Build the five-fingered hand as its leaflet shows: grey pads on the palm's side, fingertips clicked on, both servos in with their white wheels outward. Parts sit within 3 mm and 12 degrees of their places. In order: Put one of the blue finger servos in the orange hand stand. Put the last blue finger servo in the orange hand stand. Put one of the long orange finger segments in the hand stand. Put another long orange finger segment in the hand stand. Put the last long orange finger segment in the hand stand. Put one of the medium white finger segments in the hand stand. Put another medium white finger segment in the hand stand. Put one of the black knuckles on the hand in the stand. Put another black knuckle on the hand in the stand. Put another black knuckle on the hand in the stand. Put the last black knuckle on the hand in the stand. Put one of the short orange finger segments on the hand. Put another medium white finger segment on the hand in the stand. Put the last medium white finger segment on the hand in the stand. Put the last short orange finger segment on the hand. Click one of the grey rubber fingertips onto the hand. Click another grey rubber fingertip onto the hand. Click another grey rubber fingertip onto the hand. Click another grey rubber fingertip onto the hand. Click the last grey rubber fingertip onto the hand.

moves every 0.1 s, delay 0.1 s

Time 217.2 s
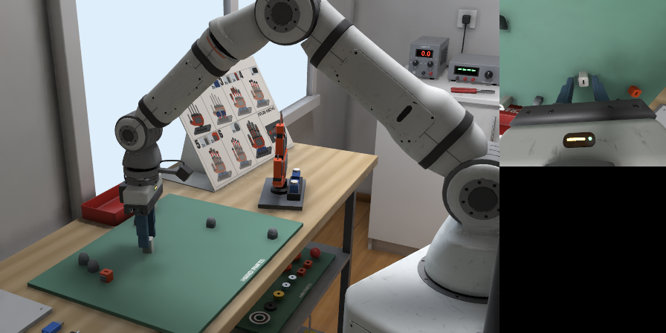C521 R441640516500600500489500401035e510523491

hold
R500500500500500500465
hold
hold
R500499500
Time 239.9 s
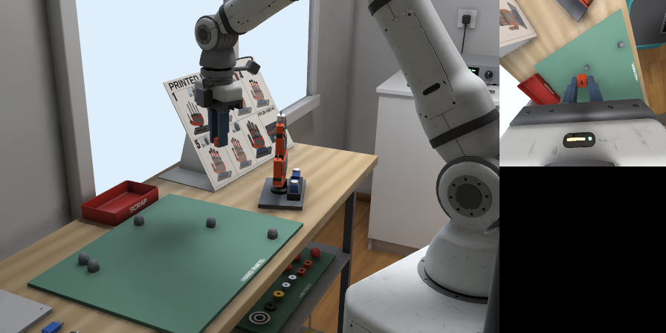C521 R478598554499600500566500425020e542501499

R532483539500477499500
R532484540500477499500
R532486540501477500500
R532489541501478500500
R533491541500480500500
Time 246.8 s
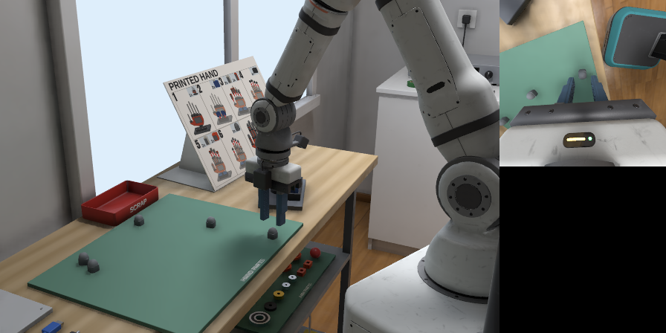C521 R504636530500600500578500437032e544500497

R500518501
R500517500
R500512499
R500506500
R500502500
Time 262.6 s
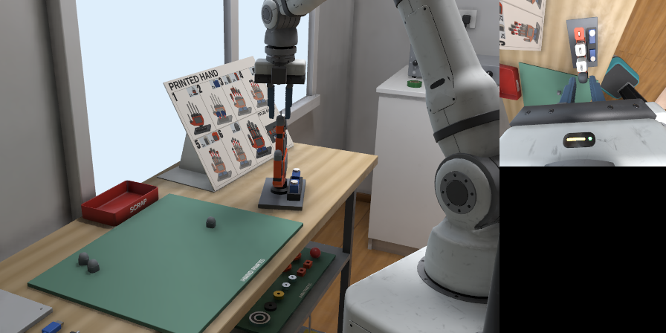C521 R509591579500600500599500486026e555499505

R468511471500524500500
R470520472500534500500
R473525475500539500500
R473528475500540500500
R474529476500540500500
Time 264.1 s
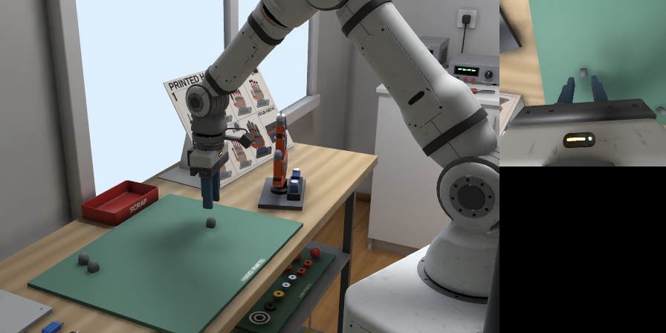C521 R471633543501600500471500404032e527513503

R500503499
hold
hold
R500507501500498500500
R500514502500496499500
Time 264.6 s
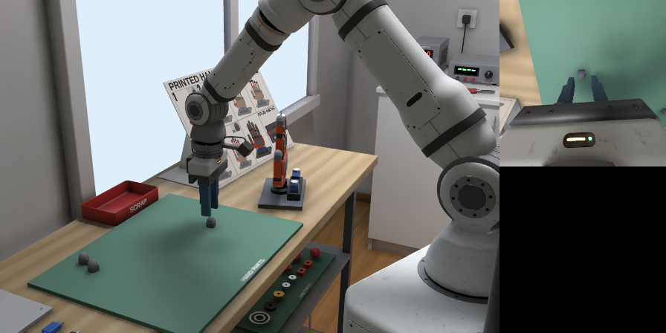C521 R471636543500600500471500404032e526514504

R500518502
R500517500500499500500
R501512499
R500506500
hold
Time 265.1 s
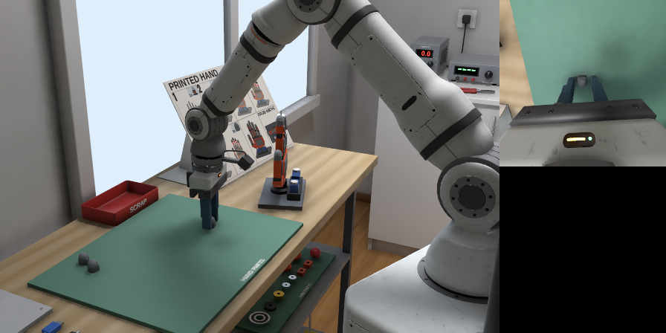C521 R471643543500600500474500403032e523517506

hold
R500500500500500500468
hold
hold
hold
hold
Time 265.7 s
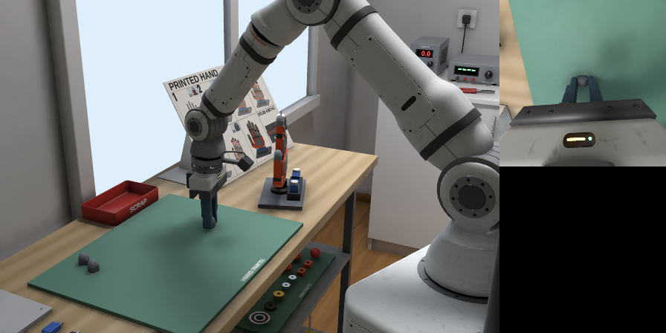C521 R471644543500600500474500403018e523518506

hold
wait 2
R502487501
R505474504500499500500
R512463511500492500500
R517459518500484500500
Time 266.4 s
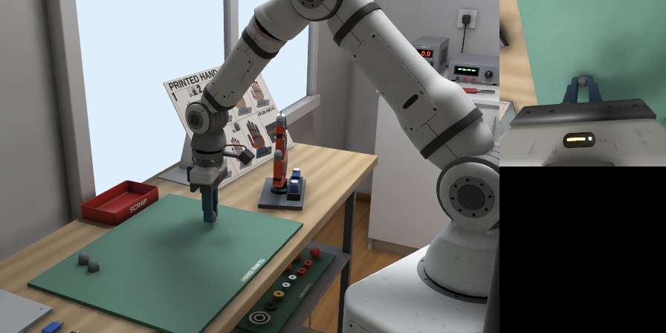C521 R472636545500600500476500403018e528513505

R519456522500474500500
R520455522500466500500
R521456522500463500500
R521457523500462500500
R522458523500462500500
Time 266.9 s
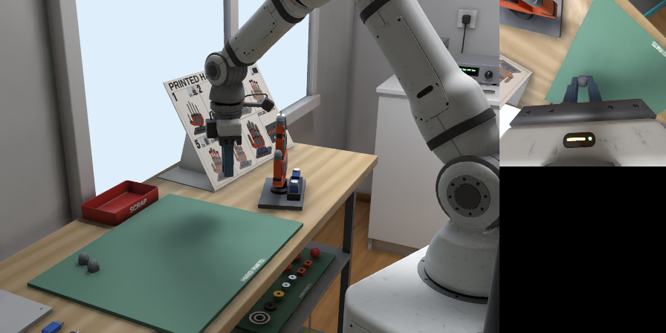C521 R483613556500600500531500405018e542503503

R523459524500462499500
R524460525500461499500
R525462527499461500500
R527465529500462500500
R529470531500463500500
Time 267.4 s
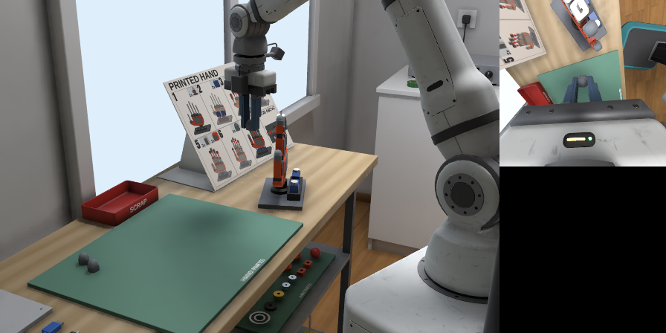C521 R495591570500600499586500448018e551499504

R530481532500469500500
R529493532500478500500
R523504524500488500500
R514510515
R507508506
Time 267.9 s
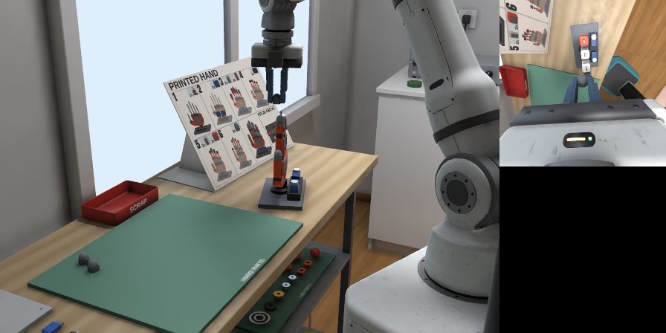C521 R509586585500600499599500488018e556501510

hold
hold
hold
R499503500
R499505499
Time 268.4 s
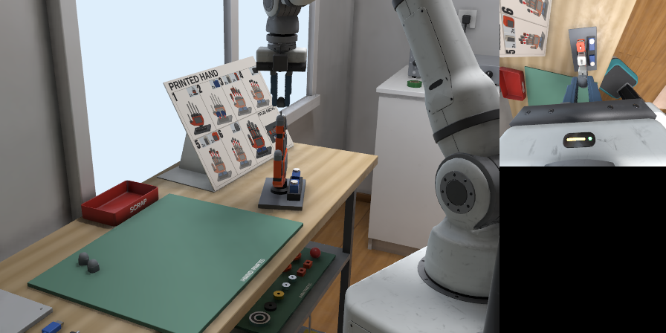C521 R510588586500600500599500488018e556501510

R500506499
R500506500
R500506500
R500505500
R499504499
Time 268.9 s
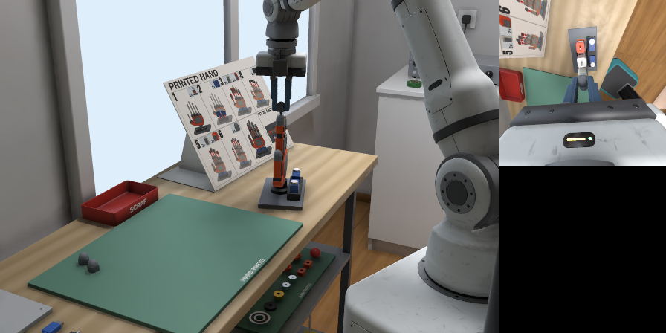C521 R510591586500600500599500487018e555502511

hold
hold
R499505500
R499507500
R499509500
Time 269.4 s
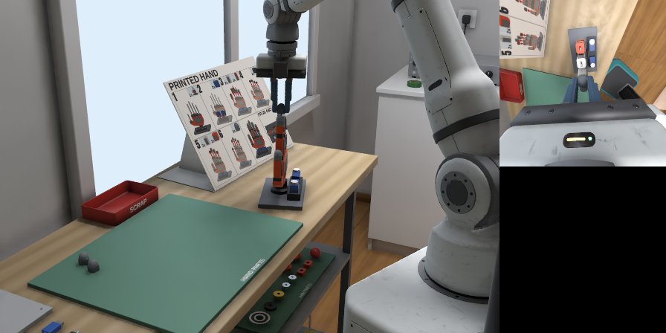C521 R510591586500600500599500487018e555502511

R499509500
R499507500
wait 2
R499502500
R499498500
hold
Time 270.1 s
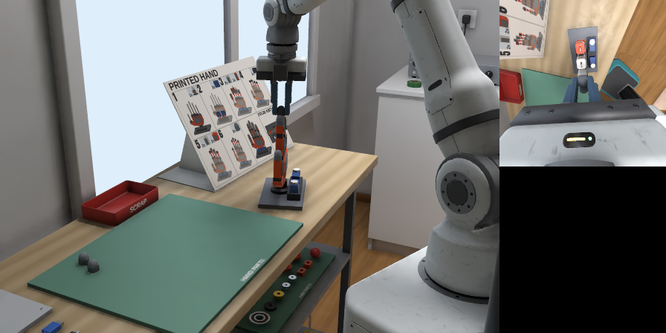C521 R510593586500600500599500487018e555502511

hold
R499498500500500500515
R499498500500500500508
hold
hold
hold
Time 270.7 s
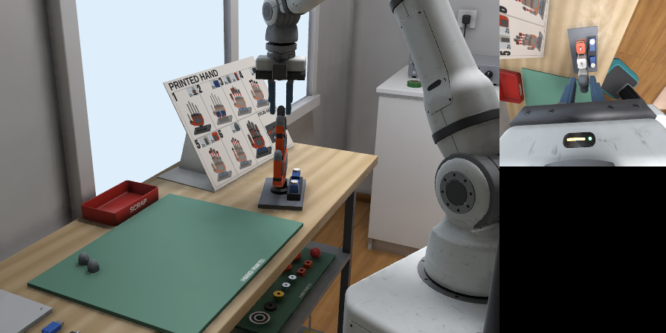C521 R510592586500600500599500487026e555502511

hold
R499488499
R496478496
R482480485501501500500
R468491474500503500500
R460501467500507500500
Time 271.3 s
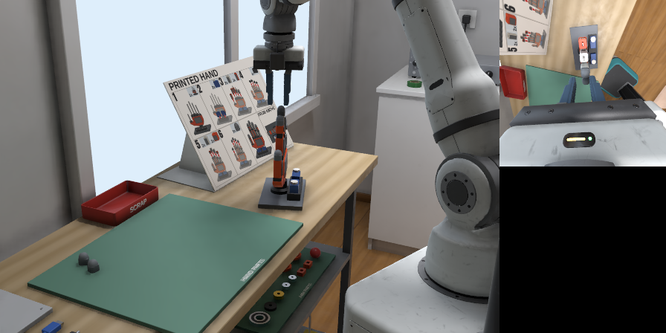C521 R507586583500600500599500487026e555501508

R460507467500512500500
R461510467500515500500
R461513467500516500500
R461514468500517500500
R461515468500518500500
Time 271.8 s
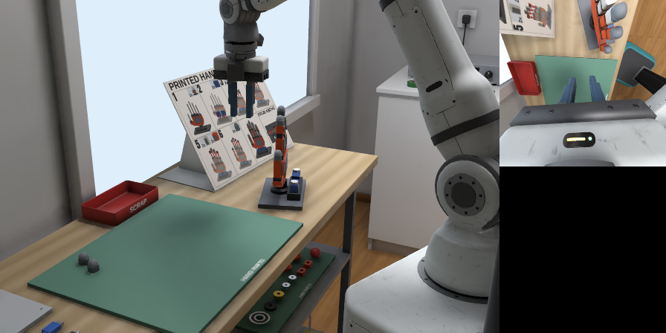C521 R484590564501600500593500463026e544501501

R461517468500518500500
R462518468500517501500
R462517469500517501500
R463518469500517500500
R462519469500517500500
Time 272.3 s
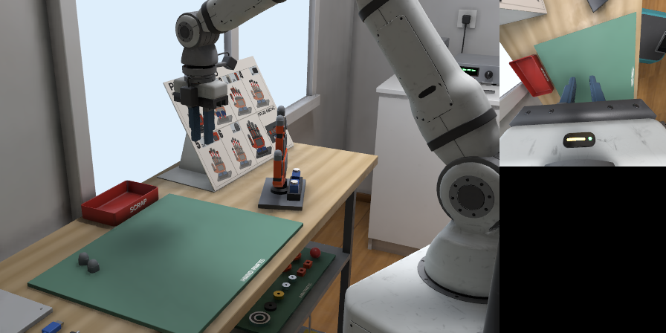C521 R463599547500600500576500435026e532506497

R462520469500517501500
R463520469500517501500
R463521469500518500500
R463522469500518500500
R464522470500517501500
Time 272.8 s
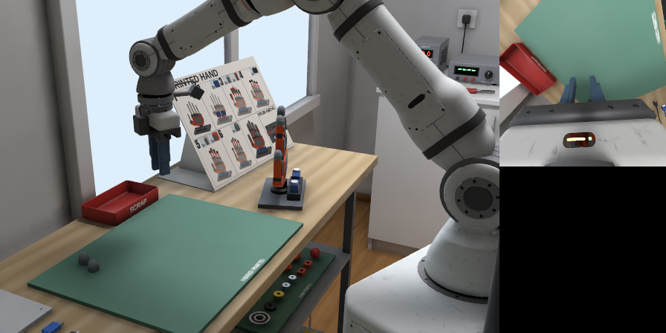C521 R443610530501600500551500414026e518515493

R464522470500517501500
R464523470500517500500
R464525470500516500500
R465525471500514501500
R467526473500511501500
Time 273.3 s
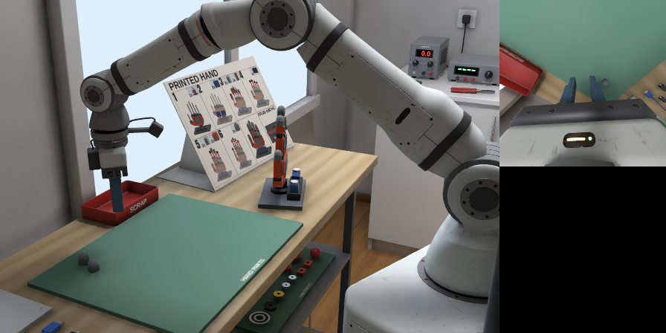C521 R424623513501600500522500402026e504530487

R470526475500507501500
R479523482
R488517490
R495509496
hold
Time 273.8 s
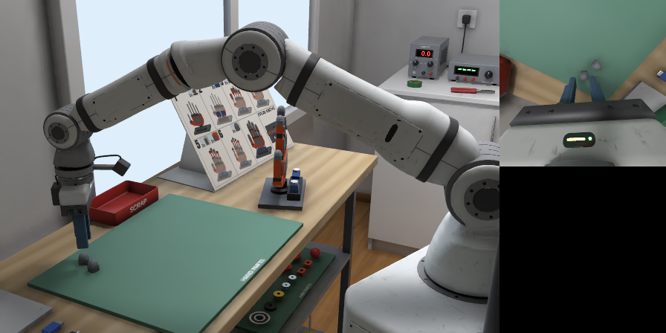C521 R412635503500600500514500401026e496541484

hold
hold
R500507499499501500500
R499515499
R499519500
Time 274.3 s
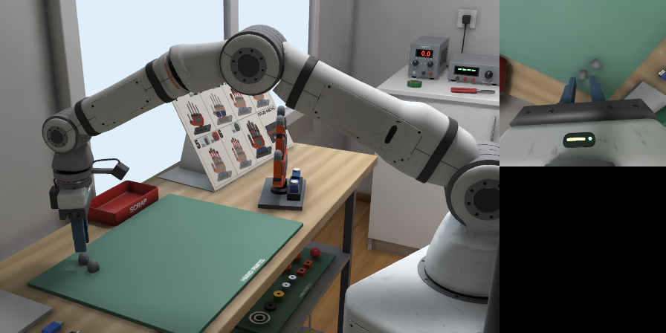C521 R412636503500600500513500401026e496542484

R499516500
R500511500
R500506500
R500502500
hold
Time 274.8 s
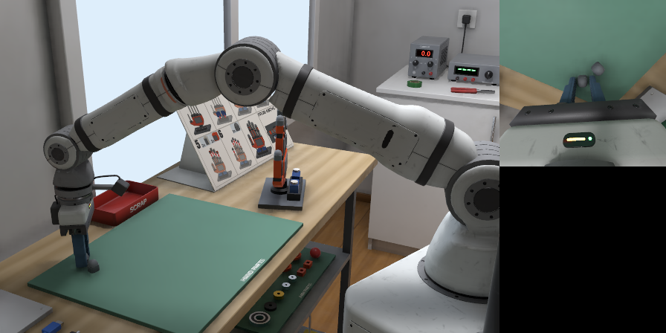C521 R412643503500600499513499401026e494546484

R501500500500500500474
hold
hold
hold
hold
hold
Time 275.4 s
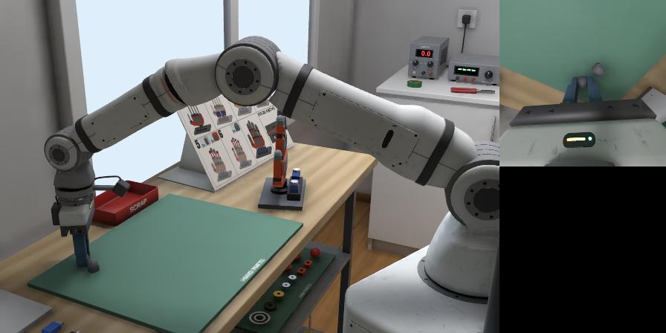C521 R412644503500600499513499401018e494546484

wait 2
R500488500
R501476502
R506464508500497500500
R513460516500492500500
R519462525500485500500
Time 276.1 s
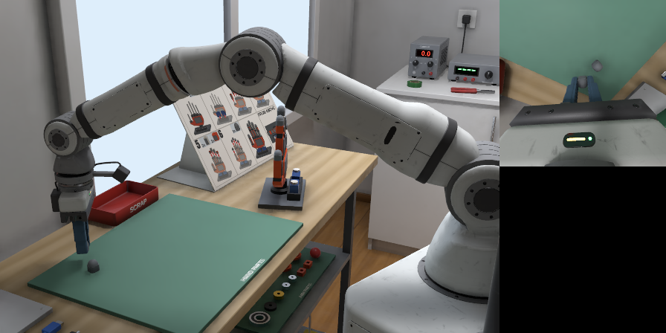C521 R413633506500600500516500401018e498537485

R526469532500479500500
R530478537500476499500
R532482539500476499500
R533486540500476500500
R533487540500475500500
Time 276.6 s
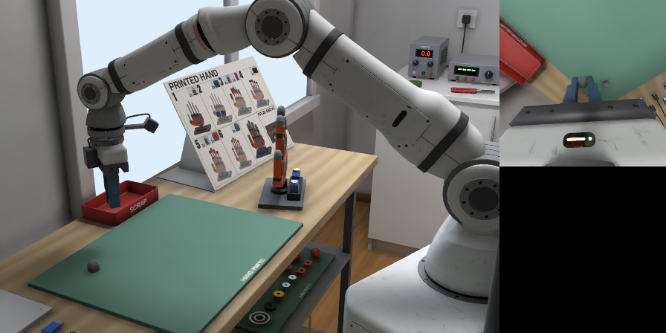C521 R428619524500600500553500415018e510525494

R534487539500475500500
R534486539500475500500
R534486539500475500500
R534485539500475500500
R533484539500474500500
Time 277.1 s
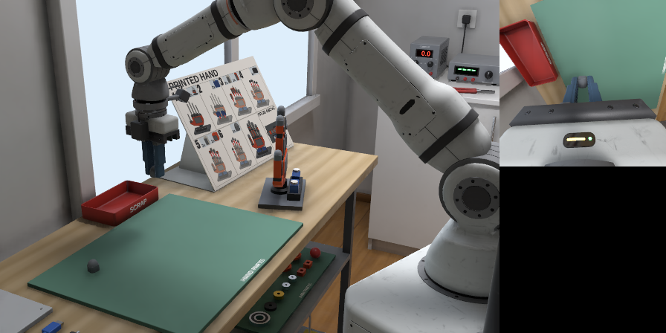C521 R446612546500600499586500449018e521517502

R534484538501475500500
R534484538501479500500
R534483538500483499500
R534483538500490499500
R534485537500496500500
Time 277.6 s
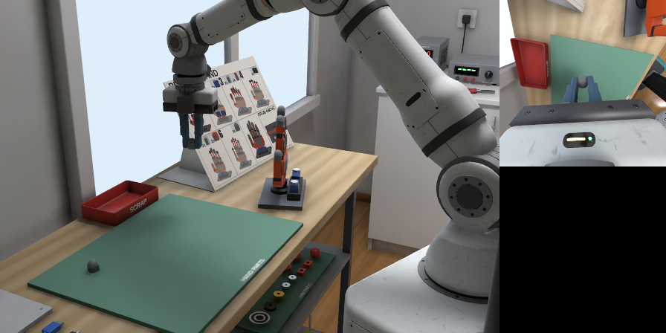C521 R464603567500600500599500485018e531514510

R536485536
R537486536
R539487535
R541488532
R544489528500499500500
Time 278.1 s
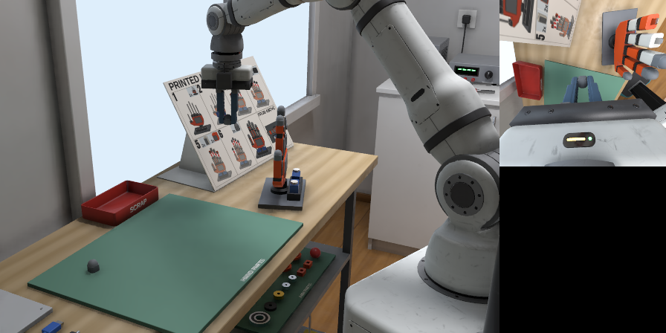C521 R484596586500600499599500486018e541512517

R546491522
R545493513
R542495504
R533496498
R523497495
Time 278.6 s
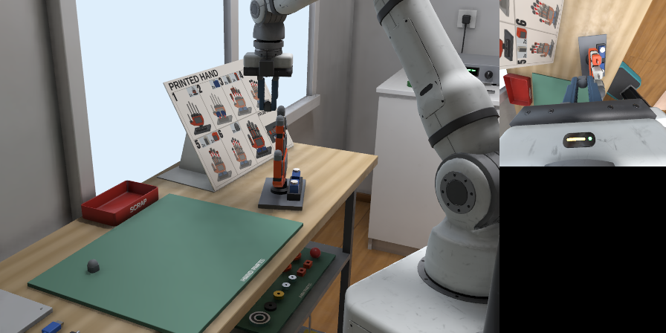C521 R507592594500600499599500487018e553507517

R512499496
hold
hold
hold
R499503500
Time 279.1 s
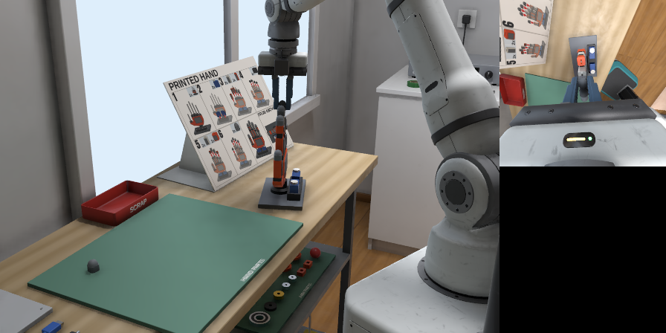C521 R511591593500600499599500487018e554505516

R499506499
R499507499
R500506500501499500500
R500505500
R499505500500500500500
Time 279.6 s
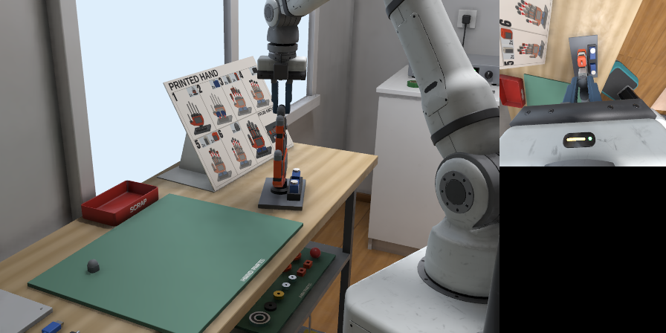C521 R511594593500600500599500488018e554506516

R499504500
hold
hold
R499505500
R499508500
R499509500
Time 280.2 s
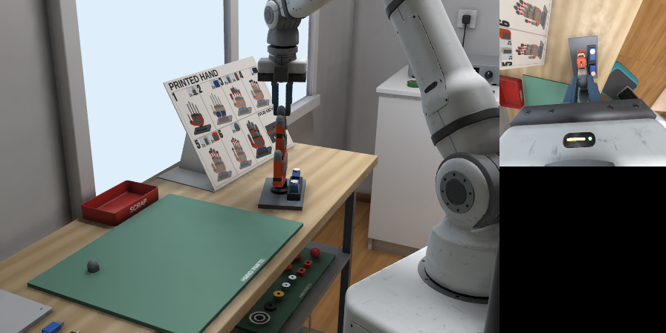C521 R511595593500600500599500488018e554506517

R499509500
R499507500
hold
hold
R499502500
R499499500
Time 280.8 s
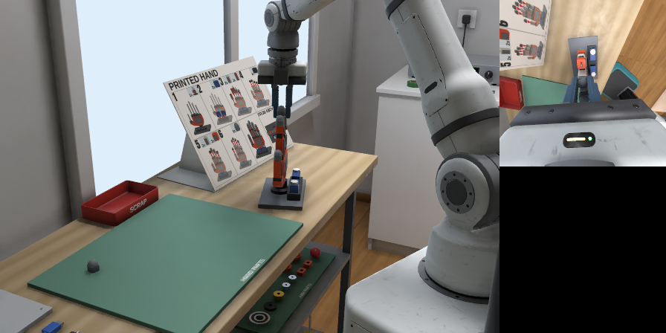C521 R511597593500600500599500488018e554506517

R499498500
hold
hold
R499498500500500500515
R499498500500500500508
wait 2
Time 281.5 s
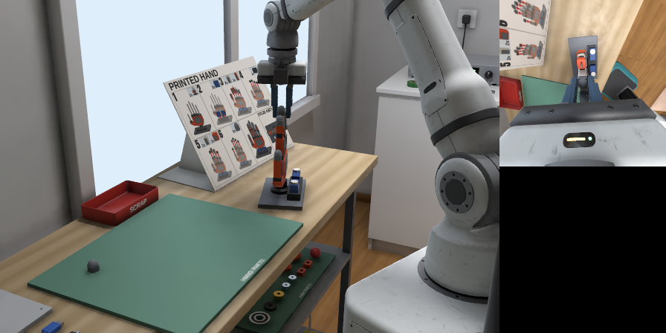C521 R511596593501600500599499488026e554506517

hold
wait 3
R501488500
R500476499500500500506
R497470497
R493472493
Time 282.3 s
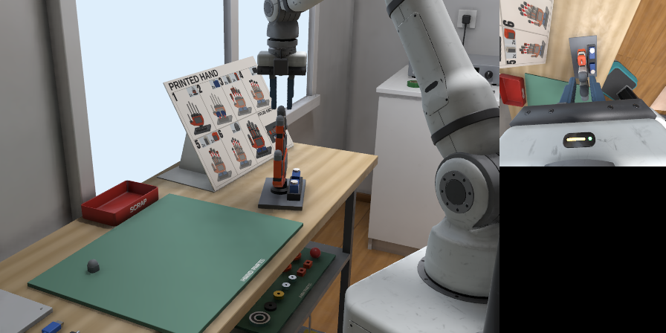C521 R511589593501600500599499488028e554505516

R484475485500502500500
R476478476500504500500
R468488468500506500500
R463500464500508500500
R462510462500509500500
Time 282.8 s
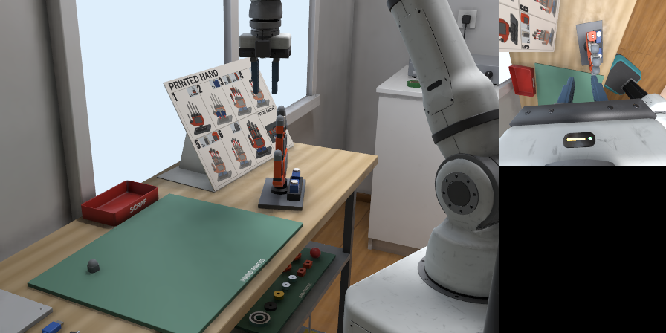C521 R497580579501600500598500479032e551501506

R463514461500509500500
R464518462500510501500
R464521463500510501500
R465523463499510500500
R465524464499509500500
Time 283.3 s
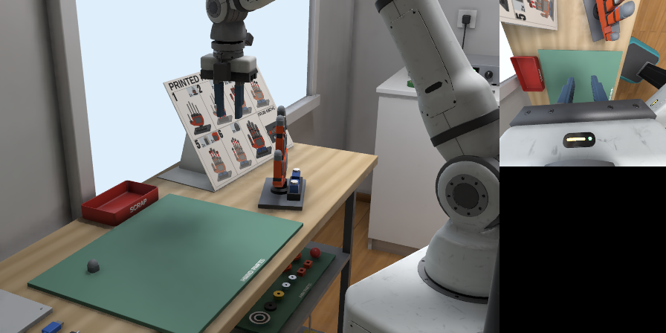C521 R478590558500600500592500462032e543501500

R466526464500509500500
R466526464500508500500
R466526464500508501500
R467526465500507501500
R467526465500506500500
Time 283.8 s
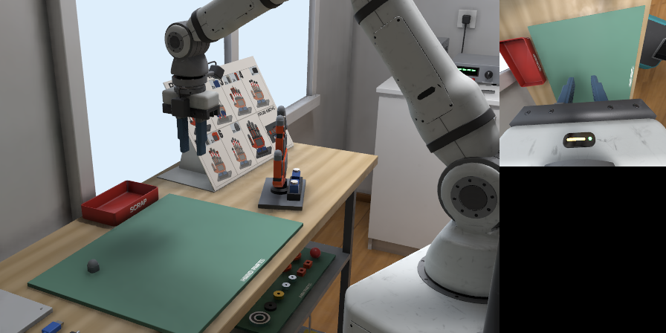C521 R459604539500600500586500448032e531506495

R466526464500506500500
R465527464500505500500
R465526465500505501500
R465526465500505501500
R465525466500505501500
